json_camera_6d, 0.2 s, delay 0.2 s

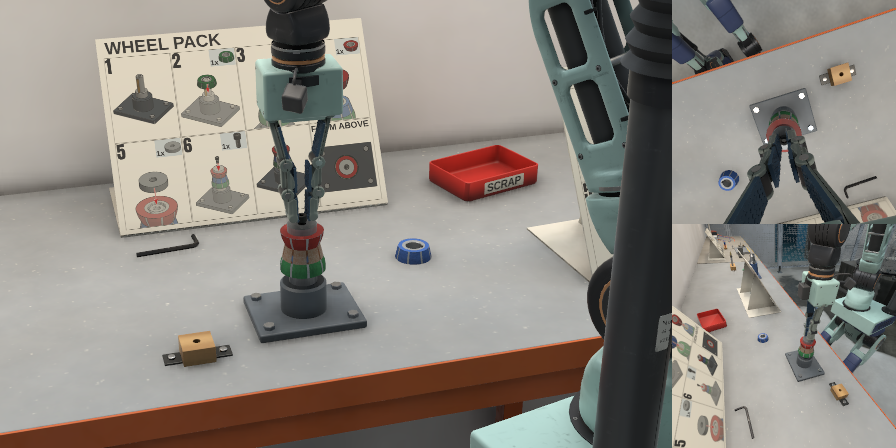R -43 -25 1396, 1 90 43, -97 11 -21, 11. Camera 734, -1 -90 -43
{"arm": {"position": [-0.043, -0.025, 1.396], "rotation": [0.235, 0.415, -0.879, -0.972, 0.106, -0.210], "gripper": 0.011}}

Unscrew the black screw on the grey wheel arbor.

{"arm": {"position": [-0.043, -0.027, 1.397], "rotation": [0.300, 0.412, -0.860, -0.954, 0.136, -0.268], "gripper": 0.000}}
